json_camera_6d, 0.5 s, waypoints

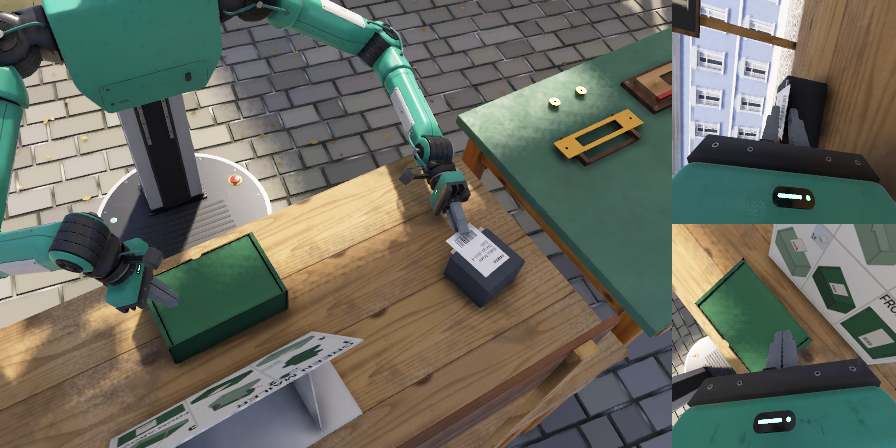R -293 132 1075, 45 50 74, -1 83 -56, 0. L 271 16 1313, 22 87 -44, -12 48 87, 14. Camera 1935, 5 -56 -83
{"right": {"position": [-0.293, 0.132, 1.075], "rotation": [0.894, -0.245, -0.375, -0.006, 0.830, -0.558], "gripper": 0.000}, "left": {"position": [0.271, 0.016, 1.313], "rotation": [-0.967, 0.139, -0.214, -0.124, 0.477, 0.870], "gripper": 0.014}}

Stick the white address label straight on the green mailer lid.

{"right": {"position": [-0.293, 0.132, 1.075], "rotation": [0.893, -0.246, -0.376, -0.007, 0.829, -0.559], "gripper": 0.005}, "left": {"position": [0.271, 0.016, 1.313], "rotation": [-0.967, 0.138, -0.215, -0.126, 0.477, 0.870], "gripper": 0.004}}
